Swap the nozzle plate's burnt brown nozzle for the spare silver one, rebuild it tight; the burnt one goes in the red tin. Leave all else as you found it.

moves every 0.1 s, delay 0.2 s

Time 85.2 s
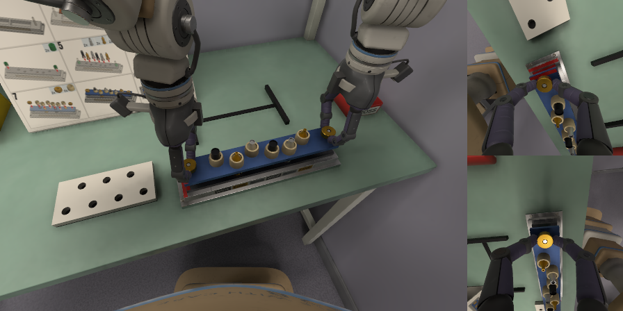C555 R548583323500600500504500400021t500481645i500518645e590497291 L480583303499600493518507598021t500518645i500481646e432489288 E500555

R500499498500560500500 L501499497500560499500
R500499498500560500500e498500500 L500499497500560499500e512490488
R500499498500559500500 L500499498500559500500
R499499498500560500500e497499501 L500499497501560500500
R500499498500560500500 L500499498500560500500
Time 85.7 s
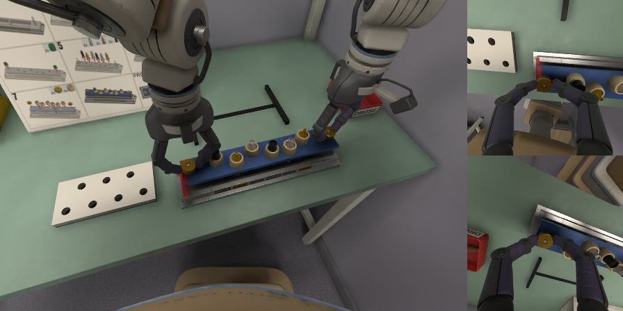C555 R548583323500600500413500451021t500481645i500518645e590497291 L480583303493600498596507528021t500518645i500481646e439484283 E500555

R499499498500559500500e499503502 L499499498500559500500
R499499499500559500500e498500500 L499499498500559500500e497497496
R499498499500560500500 L499499498500559500500
R499499499500559500500e498499500 L499499499500558499500
R500499499500552501500 L499499499500552500500t500483493i500527488e490501503
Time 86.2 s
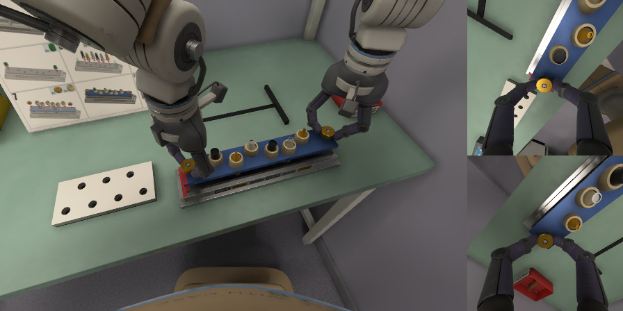C555 R548583323500600500418500557021t500481645i500518645e589498291 L480583303495600505567507426021t500518645i500481646e441479277 E500555

R500499499500543500500t500519492i500471486 L499499499500543500500t500487495i500521492
R499499499500526500500t500507498i500489497 L499499499500526500500t500495499i500507498
R499498498500508500500t500499500i500501500 L499498499500508500500t500501500i500499500
R500494498500486500500t500497500i500503500e497494498 L500495499500487500500t500503500i500497500
R500491499500467500500e495489495 L500491500500467500500t500503500i500497500
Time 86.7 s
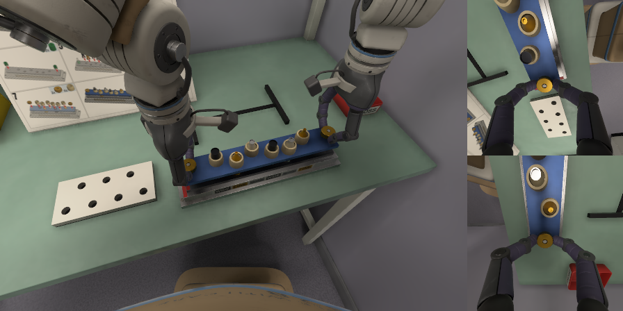C555 R548583323500600500478500598022t500480645i500519646e590498292 L480583303500600507500507400022t500519646i500480646e438479277 E500555

R499493499500453500500 L500492499500453500500
R499496499500444500500 L500497499500444500500i500499500
R500498499500441500500t500499500i500502500 L500499499500440500500t500502500i500499500
R500499499500440500500t500498501e494491495 L500499499500440500500
R499499499501441500500i500503501 L499499499500442500500t500502500i500499500
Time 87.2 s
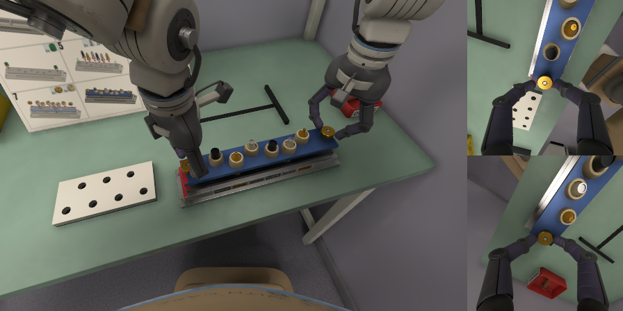C555 R548581324500600500417500555027t500478645i500521646e589495290 L480581303496600505569507428029t500522646i500477646e438480279 E500555

R499498498501441500500 L499499500500441500500
R499498498500440500500t500499500 L499499500500440501500t500501500e499510510
R499498499500441500500e496497499 L500499500500441501500
R500498499500440500500 L500499499500440500500
R500498499501441500500e498501501 L499499499500441500500
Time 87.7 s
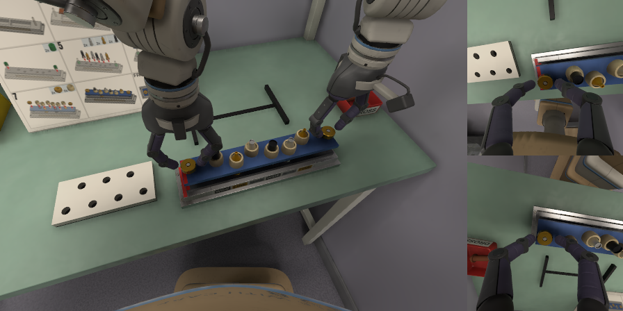C555 R548581323500600500414499449032t500475646i500524647e586490287 L480581303493600498595507530032t500524646i500476646e437485284 E500555

R499498499501441500500 L498499499500441500500
R499499499500440500500e499502502 L499499499500440500500
R499498499500440499500 L499499499500440500500
R500499499501441500500e499502502 L499499499500441500500e489509507
R500498498501441500500 L499498498500442500500
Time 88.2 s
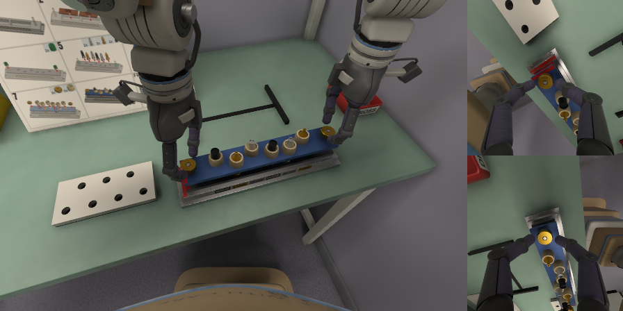C555 R548581323499600499508499400033t500475646i500524647e586490287 L480581303499600493515507599032t500525646i500476646e431491290 E500555

R500499498500441500500e500503503 L499498498500441500500
R500498499500441500500 L499499498500441500500
R500499500500440500500e499503502 L499500499499440500500
R499498499501441500500 L499499499499440500500
R499498498501442500500e499502502 L500498498500442500500e498501501
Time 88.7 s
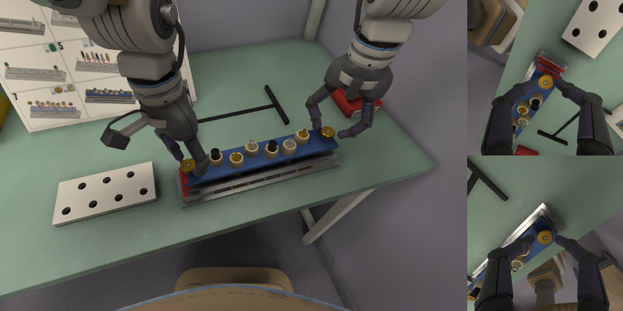C555 R548581323500600500593500463033t500475646i500524647e586489287 L480581303506600496418507557032t500525646i500476646e425496293 E500555

R500498498500441500500 L500498497500442500500e502493496
R500500499500442500500 L500500498500442500500
R500503499500447500500 L500503499500447500500
R500506499500457500500t500505500i500495500 L500506499500457500500t500495500i500505500
R500504499500475500500 L500505499500475500500
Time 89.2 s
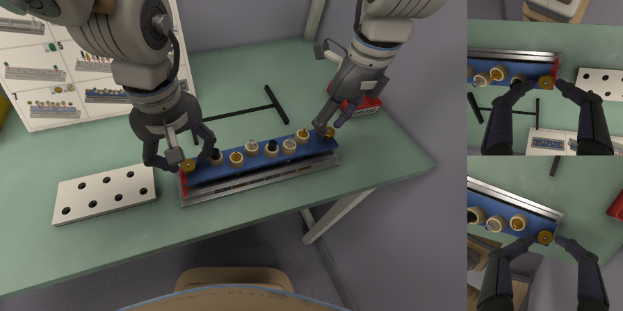C555 R548581323500600500576500565033t500475646i500524647e585489286 L480581303506600504412507453032t500525646i500476646e424496293 E500555

R500501499500489500500t500505500i500495500 L500501498500489500500
Rt500504499i500493498 Lt500497499i500505499
Rt500515494i500477491 L500499499500499500500t500485494i500522491
Rt500525488i500464481 Lt500474488i500537480e500498499
Ri500464480 Lt500472486i500538478
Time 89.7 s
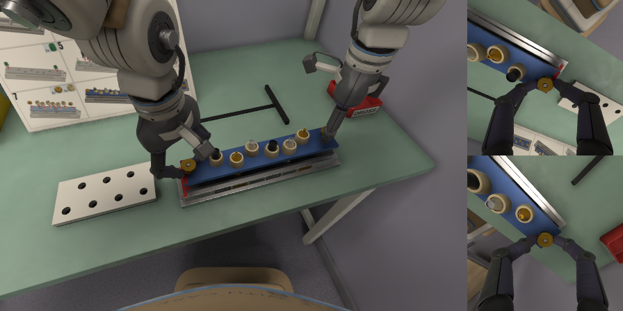C555 R548583323500600500551500586024t500480646i500520647e584488286 L480583303505600505432507427025t500521646i500480647e425499295 E500555

Ri500466482
R500498498501503500500t500522491i500469485 L499498499500503500500t500476489i500533483
R500498498501517500500t500521491 L499498499501517500500t500480492i500528487
R499498499500533500500i500470485 L499498500501534500500t500477490i500532484
R499498499499547500500t500520492i500471486e507514510 L499498500500548500500t500478491i500530485
